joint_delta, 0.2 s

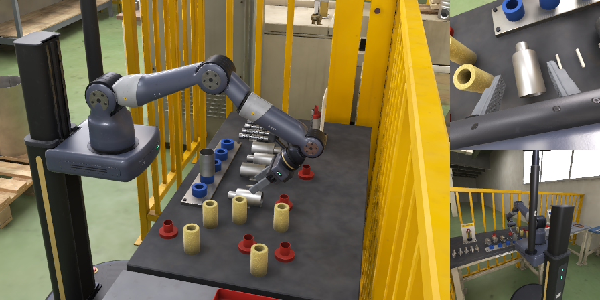R joints 2 79 37 -2 109 -2, 542 -23 79, -71 0 -70, 0 100 0, 66. Torso joints 576. Base. Camera 813 -1412 908, -23 86 -45, 97 26 0

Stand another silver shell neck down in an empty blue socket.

R502518492501487501500 B500500500
